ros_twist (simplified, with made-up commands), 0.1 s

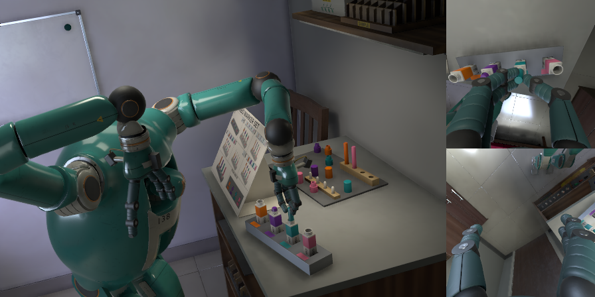R 307 -314 346, 0 0 -100, 0 100 0, 126, tips 0 -75 146, 12 74 147, -12 74 147. L 483 75 143, 2 8 -100, 69 -72 -5, 5, tips 0 11 145, 12 -10 146, -12 -11 146. Base. Camera 861 -1082 832, -40 84 -37, 92 37 -14

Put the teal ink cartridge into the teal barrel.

right_twist: {linear: {x: 0.000, y: 0.000, z: 0.000}, angular: {x: 0.00, y: 0.00, z: 0.00}}
right_gripper: {position: 0.126}
right_thumb: {thumb_x: 0.000, thumb_y: 0.000, thumb_z: 0.000}
right_index: {index_x: 0.000, index_y: 0.000, index_z: 0.000}
right_middle: {middle_x: 0.000, middle_y: 0.000, middle_z: 0.000}
left_twist: {linear: {x: 0.000, y: -0.001, z: -0.064}, angular: {x: 0.00, y: 0.00, z: 0.00}}
left_gripper: {position: 0.000}
left_thumb: {thumb_x: 0.000, thumb_y: 0.000, thumb_z: 0.000}
left_index: {index_x: 0.000, index_y: 0.000, index_z: 0.000}
left_middle: {middle_x: 0.000, middle_y: 0.000, middle_z: 0.000}
cmd_vel: {linear: {x: 0.000, y: 0.000}, angular: {z: 0.00}}
